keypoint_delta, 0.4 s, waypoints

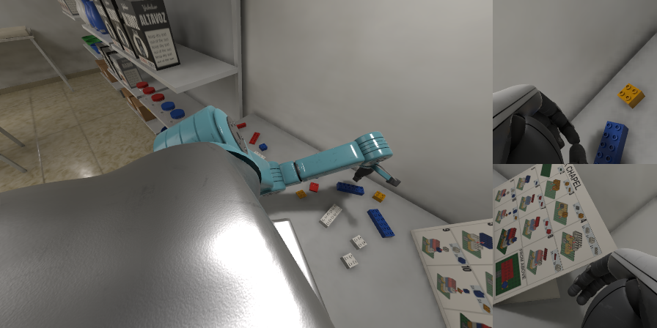R 449 346 -289, 0 100 0, 88 0 48, 51, tips 15 14 124, 21 80 125, 4 79 125. L 408 485 359, -1 100 0, -78 -1 -63, 0, tips 18 -38 106, 19 -56 108, 6 -43 74. Base. Head 78 49. Camera 584, 0 75 66, 100 0 0

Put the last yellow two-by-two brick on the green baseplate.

R500500500496500498504500502t500499500i500500500m500500500 L616518473500499496505499504t500500500i500500500m500500500 B500500500
